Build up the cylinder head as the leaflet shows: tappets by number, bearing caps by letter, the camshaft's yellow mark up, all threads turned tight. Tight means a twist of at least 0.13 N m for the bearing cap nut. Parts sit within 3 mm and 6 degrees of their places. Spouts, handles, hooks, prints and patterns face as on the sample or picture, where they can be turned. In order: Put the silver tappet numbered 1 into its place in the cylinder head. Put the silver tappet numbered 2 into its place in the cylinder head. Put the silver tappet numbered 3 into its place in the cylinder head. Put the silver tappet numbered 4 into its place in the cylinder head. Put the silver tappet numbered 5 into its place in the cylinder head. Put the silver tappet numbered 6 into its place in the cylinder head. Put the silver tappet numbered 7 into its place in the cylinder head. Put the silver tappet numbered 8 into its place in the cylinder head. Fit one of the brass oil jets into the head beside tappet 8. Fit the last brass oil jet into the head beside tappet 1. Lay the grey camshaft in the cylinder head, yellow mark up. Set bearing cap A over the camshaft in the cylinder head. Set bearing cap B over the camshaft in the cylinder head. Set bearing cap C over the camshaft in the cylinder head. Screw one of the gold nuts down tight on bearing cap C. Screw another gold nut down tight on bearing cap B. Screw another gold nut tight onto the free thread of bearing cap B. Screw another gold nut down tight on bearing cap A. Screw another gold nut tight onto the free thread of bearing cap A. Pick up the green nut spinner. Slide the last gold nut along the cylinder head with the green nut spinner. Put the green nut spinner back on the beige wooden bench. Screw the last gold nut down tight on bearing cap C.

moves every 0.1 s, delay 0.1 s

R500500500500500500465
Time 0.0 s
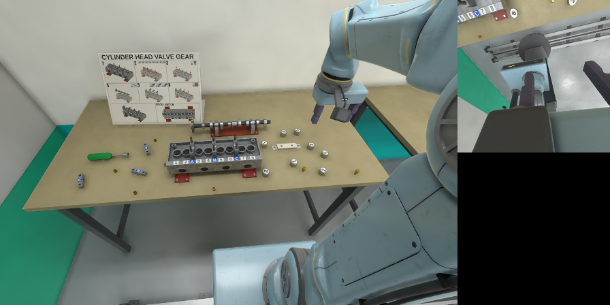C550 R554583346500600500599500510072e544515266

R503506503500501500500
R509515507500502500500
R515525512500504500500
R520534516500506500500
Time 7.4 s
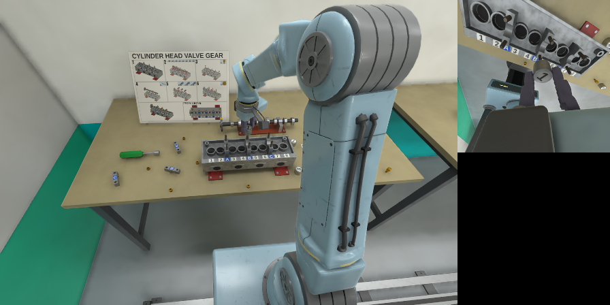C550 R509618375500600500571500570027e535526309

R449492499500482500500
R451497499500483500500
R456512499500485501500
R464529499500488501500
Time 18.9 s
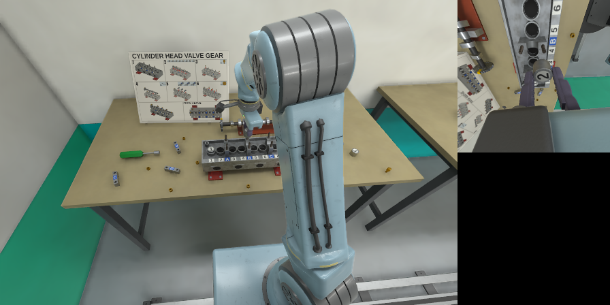C550 R511620379500600500526500403027e521528309

R453505505500511500500
R458519505500509501500
R473534504500506501500
R487543502501503500500e480518515
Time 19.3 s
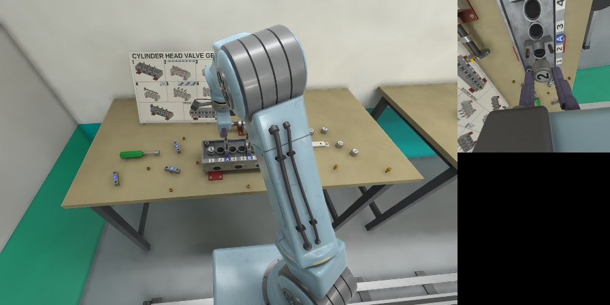C550 R491625381500600500511500401027e510533311

R497540500e485515513
R500529500
R501515500
hold
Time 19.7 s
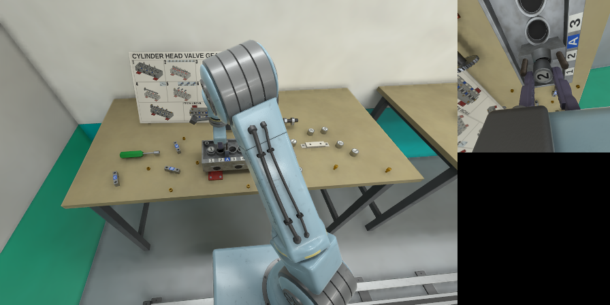C550 R490640381500600500509500400027e503540317

hold
hold
R500500500
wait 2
R500501500
R500503499
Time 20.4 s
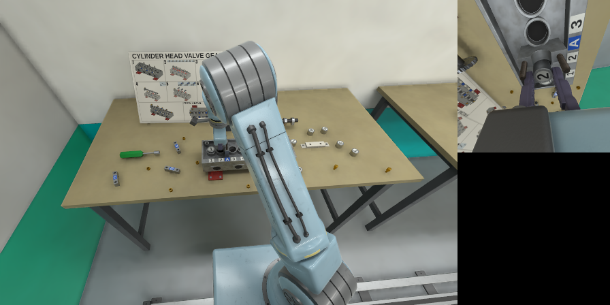C550 R490641381500600500509500400027e503540317

R500505499
R500506499
R500506499
R500505499
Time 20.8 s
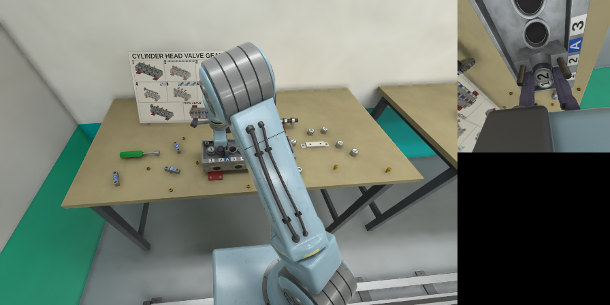C550 R490643381500600500509500400027e502541318

R500506500
R500506500
R500505500
R500505500
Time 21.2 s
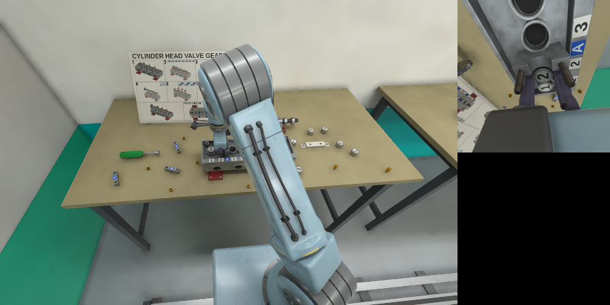C550 R490646380500600500509500400027e502542319

R500505500
R500504500
hold
hold
R500500500
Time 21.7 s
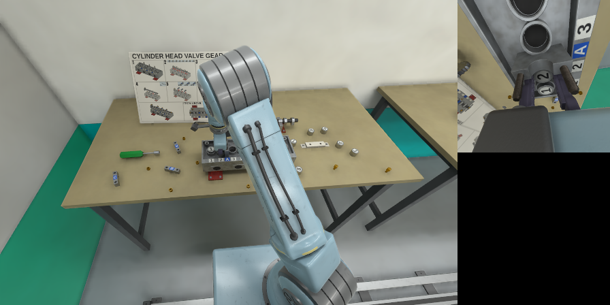C550 R489647381500600500509500400027e501543320

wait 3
R500500500500500500510
R500500500500500500506
hold
hold
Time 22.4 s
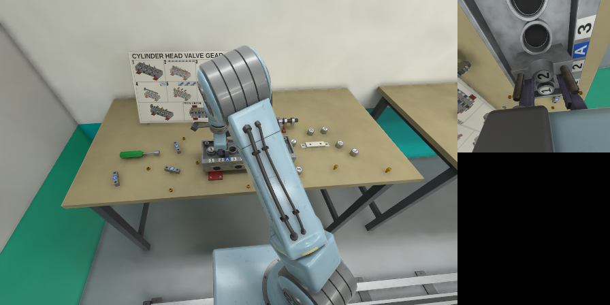C550 R489647381500600500509500400037e501543320

hold
R500494501
R500486502
R500471501
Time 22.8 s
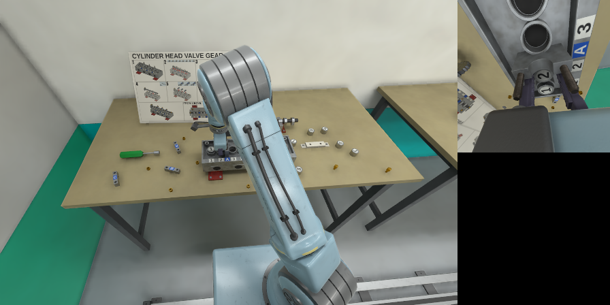C550 R490646381500600500509500400033e502542319

R501459500
R509454500500502500500
R519457501500505500503
R533472502500509500500
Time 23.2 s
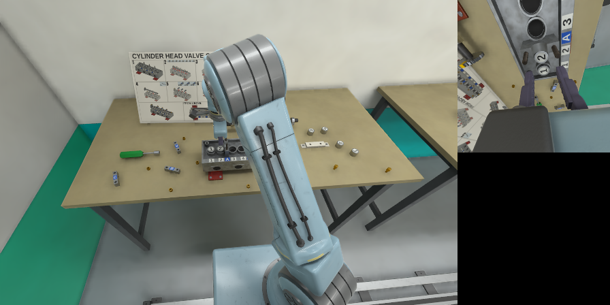C550 R491630381500600500508500400033e506536313

R545489502500513500500
R550502503499514500500
R552507503500514500500
R551509503500514500500
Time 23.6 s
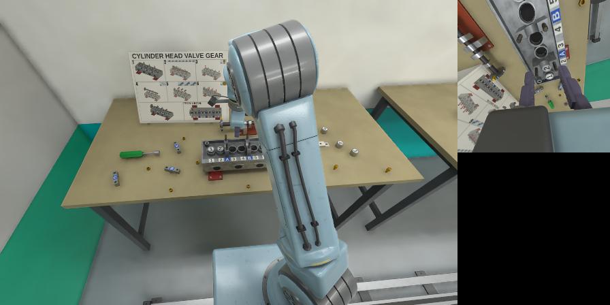C550 R509623382500600500491500400036e514532311

R551509502500514500500
R552509503500514500500
R551509502500514500500
R551509503500514500500
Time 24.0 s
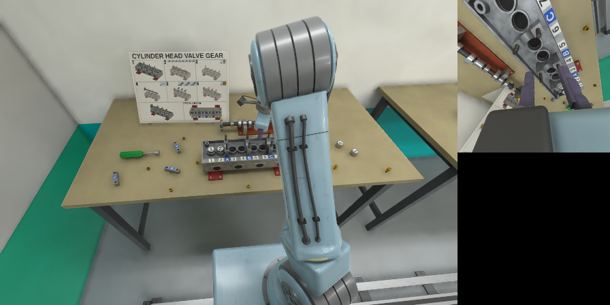C550 R532627384500600500470500405036e521532316

R551509502500514500500
R551509502500514500500
R551509503500514499500
R551509503500514499500
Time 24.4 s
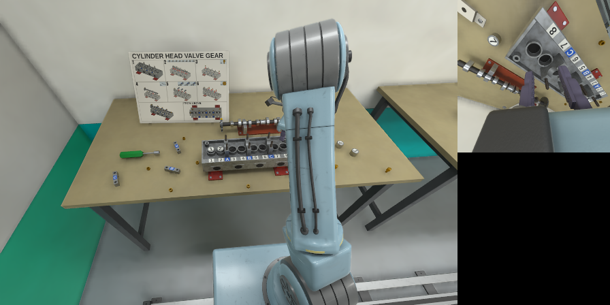C550 R554631385499600500450500414036e528535322

R550509503500514500500
R551508502500514500500
R551509502500514500500
R551509503500514500500
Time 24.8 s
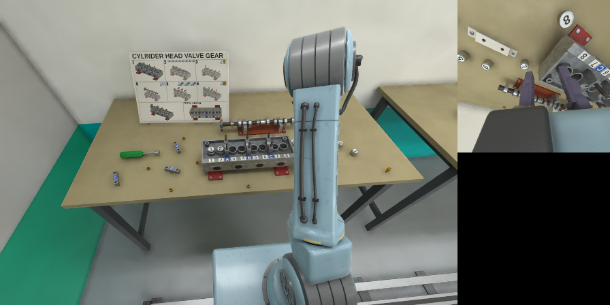C550 R577635387500600500432500427036e538540331

R551509503500514500500
R552509502500514500500
R552509502500514499500
R552509503501514499500
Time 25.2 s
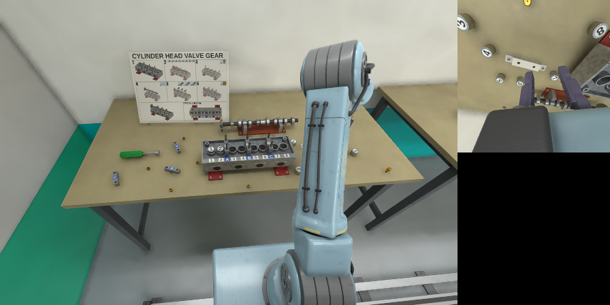C550 R600639388499600500418499443036e549548339

R551509503501514500500
R552508502500514500500
R550510502500514500500
R545516502500512500500
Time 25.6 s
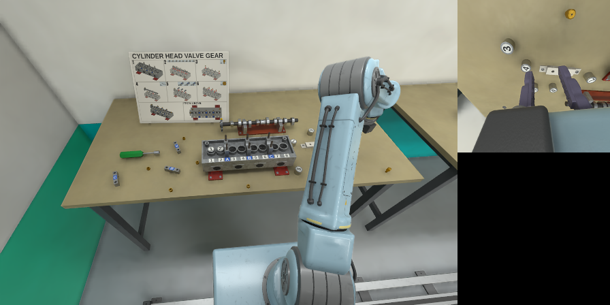C550 R623643389500600500407500462036e564558345

R538523502500510499500
R523526502501506499500
R508525501501503500500
R501516500
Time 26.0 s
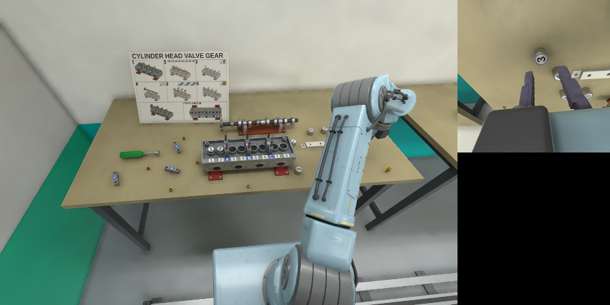C550 R639652390500600500403500477036e576570349

R500507500
hold
R499500500
hold
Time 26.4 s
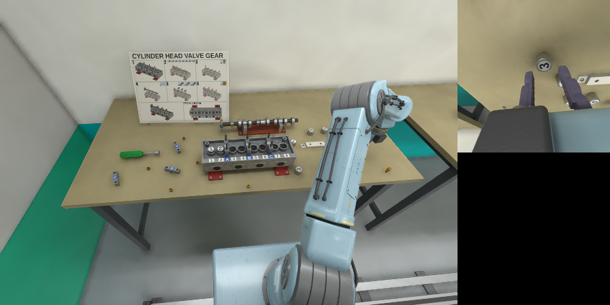C550 R640657390500600500403500478036e577573350

hold
hold
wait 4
R499507501500499500500
R500513502
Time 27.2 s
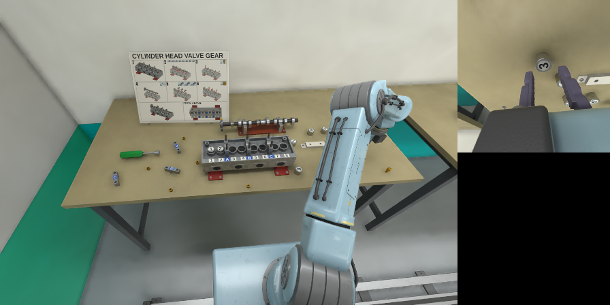C550 R639657390500600500403500477036e577572350

R500516502500499500500
R500513501
R499508500
R498504499500500500484
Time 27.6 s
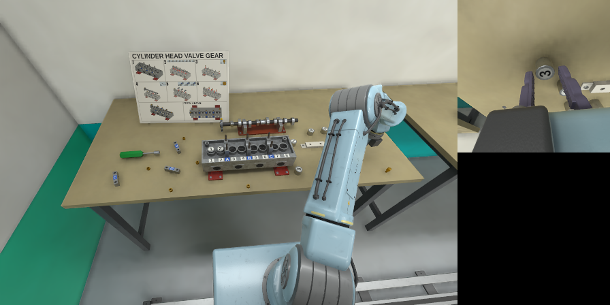C550 R639663391500600500403500476036e577576351

hold
R498500500
hold
hold
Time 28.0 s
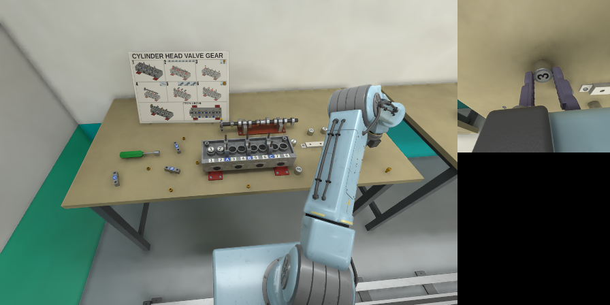C550 R638663391500600500403500476028e577576351

hold
R499488500500499500490
R494476500500498500500
R479473499500494500500
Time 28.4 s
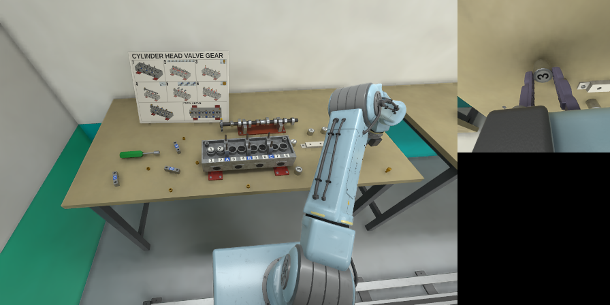C550 R638660391500600500403500475027e576575351

R464477498499490500500
R453480498500487500500
R449482497500485500500
R448483497499484500500
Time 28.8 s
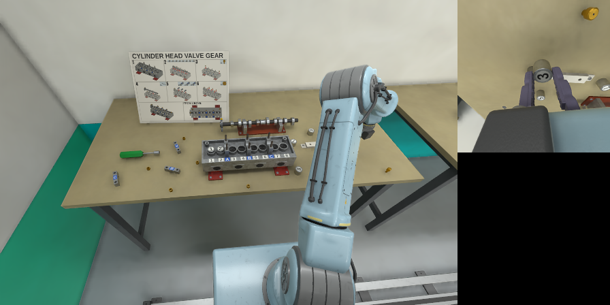C550 R621650390500600501409501459027e565562347

R447484498499484500500
R447484498500485501500
R447484497500485501500
R448484497500484500500
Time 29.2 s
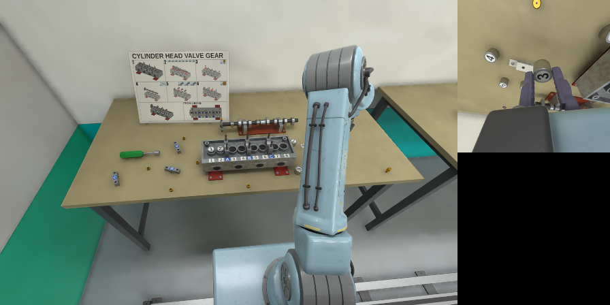C550 R598643388500600501421500439027e550550340

R448484498499484500500
R448484498499485500500
R448484498500485500500
R447483497500484500500
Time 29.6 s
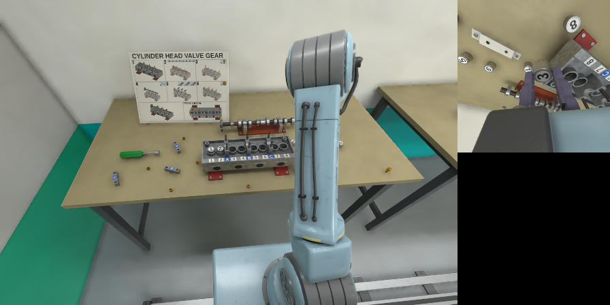C550 R575636387500600500438500422027e538541331

R448483497500484500500
R448484498500484500500
R447484498500485500500
R447484498499485500500
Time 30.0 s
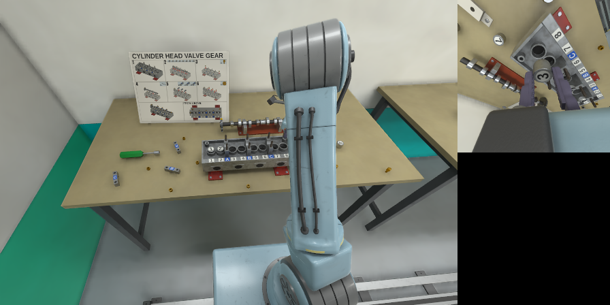C550 R551628385500600500459501409027e528534322

R448484497499485501500
R448484497500484501500
R448484498500484500500
R448484498500484500500
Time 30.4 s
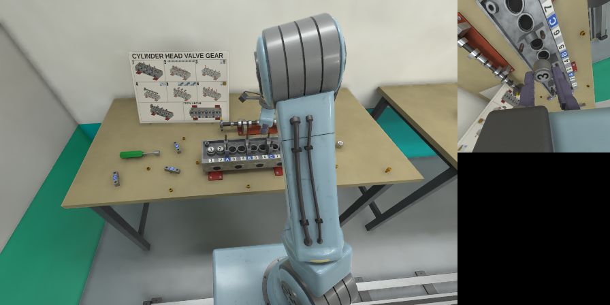C550 R528621384500600500482500402027e521531314

R448488498500485500500
R452503498500486500500
R458522499500488500500
R475538499500493500500
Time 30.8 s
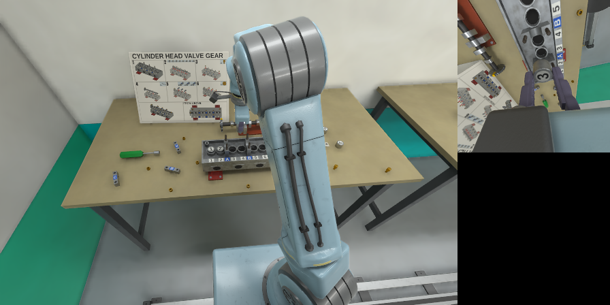C550 R506620383500600500504500400027e515531310

R491547499500497500500
R499544500500499501500
R500532500
R500516500
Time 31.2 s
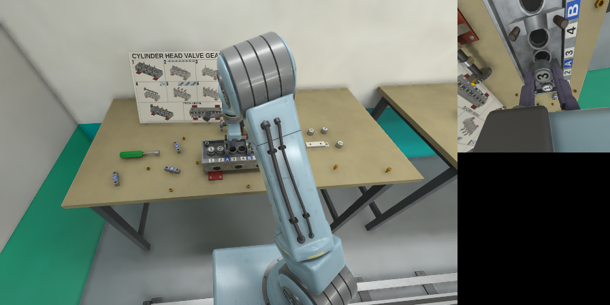C550 R502638382500600500509500400027e509537317

R500505500
R501500500
hold
hold
hold
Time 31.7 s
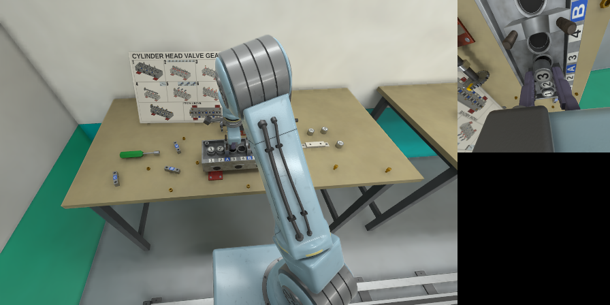C550 R502641382500600500509500400027e508539319

R500501500
R500503499
R500505498
R500506498
R500506499
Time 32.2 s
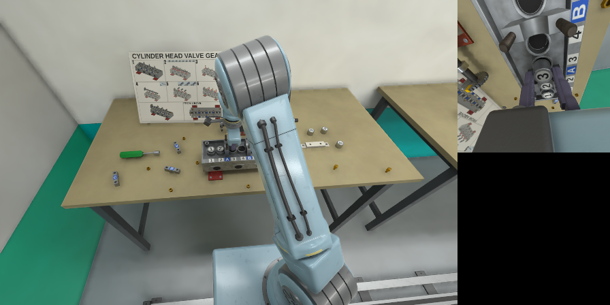C550 R502642382500600500509500400027e508539319

R500505500
R500505500
R500505500
R500506500
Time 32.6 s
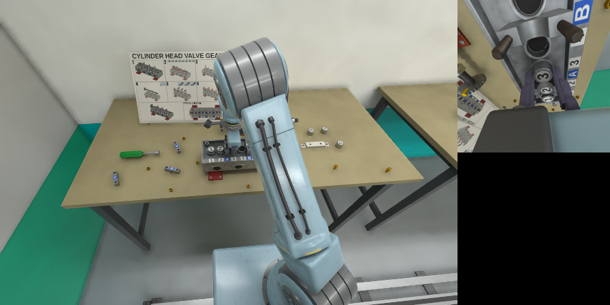C550 R502645382500600500509500400027e507540320

R500505500
R500505500
hold
hold
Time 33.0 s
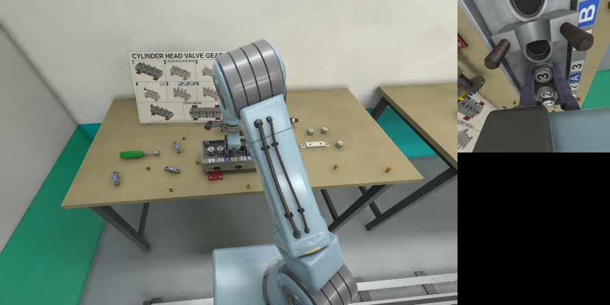C550 R502647382500600500509500400027e507541322

R500501500500500500510
R500501500500500500506
hold
hold
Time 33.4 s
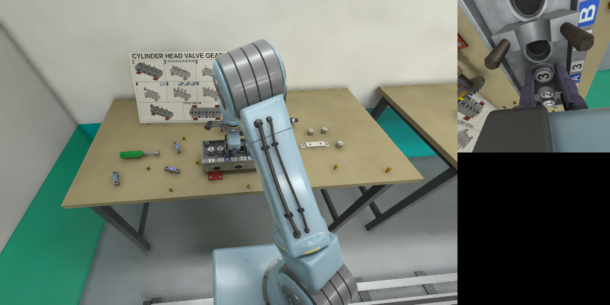C550 R502647382500600500509500400033e507541322

hold
R500496500
R500487501
R500473502
R500459501
